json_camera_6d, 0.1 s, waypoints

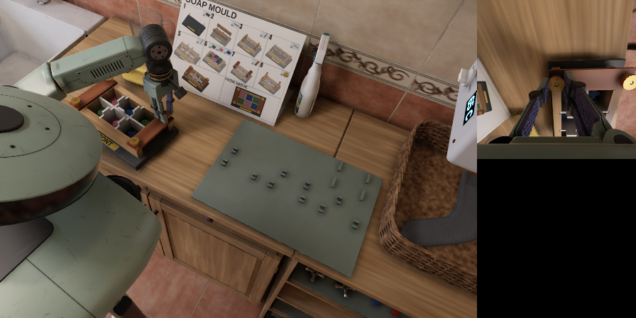R -218 -141 1065, -7 57 82, -61 63 -49, 25. Base. Camera 911, 7 -56 -82
{"arm": {"position": [-0.218, -0.141, 1.065], "rotation": [0.790, 0.535, -0.300, -0.609, 0.626, -0.487], "gripper": 0.025}, "base": [0.000, 0.000, 0.000]}

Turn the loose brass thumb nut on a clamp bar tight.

{"arm": {"position": [-0.218, -0.142, 1.066], "rotation": [0.598, 0.684, -0.418, -0.798, 0.460, -0.389], "gripper": 0.000}, "base": [0.000, 0.000, -0.001]}
